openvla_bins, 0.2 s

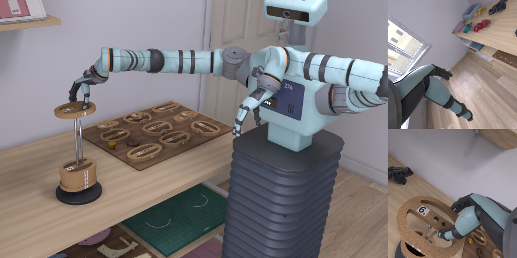R -382 -83 1486, -26 94 23, -73 -34 60, 50, tips 12 8 105, 17 72 105, 3 69 105. L 148 -4 1237, -6 90 42, 70 -27 67, 81, tips 13 10 103, 18 -89 104, 3 -90 105. Base. Camera 1668, 6 -90 -42

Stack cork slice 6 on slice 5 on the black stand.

127 136 132 128 128 129 112 128 128 128 128 128 128 128 128 128 128 128 128 128 128 128 255 128 128 128 128 128 128 128 128 128 128 128 128
